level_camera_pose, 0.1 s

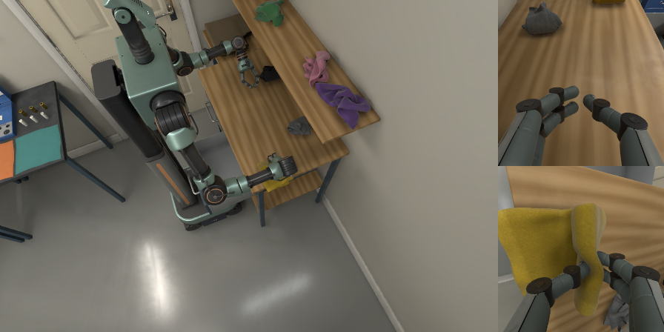R 44 1267 620, -21 87 45, -37 -49 79, 4, tips 0 4 142, 12 24 147, -12 26 146. L -58 1247 1117, 31 69 -65, -92 6 -38, 5, tips 0 11 145, 12 -11 146, -12 -10 147. Base. Camera 2148, -6 90 44, 100 6 0
R511817405479587545463451579004t500500500i500500500m500500500 L485812529531569435408506462005t500500500i500500500m500500500 B500500500

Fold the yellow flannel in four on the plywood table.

R512818404477584549464446576000t500514491i500482494m500485496
